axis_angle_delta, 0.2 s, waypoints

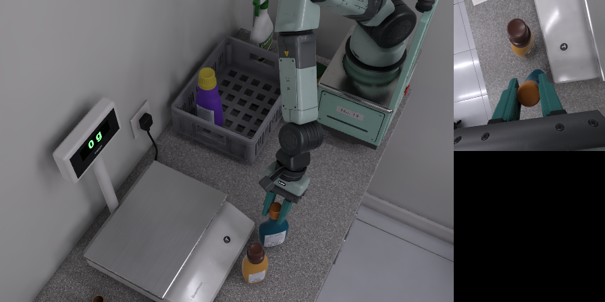R 40 506 181, 3 40 -91, 100 -7 0, 30. Camera -171 1100 1334, 28 -50 -82, -88 -48 -1

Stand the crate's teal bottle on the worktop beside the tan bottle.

position: 0.1 0.0 0.2; rotation: -0.13 0.45 0.89 0.1; gripper: 0.0
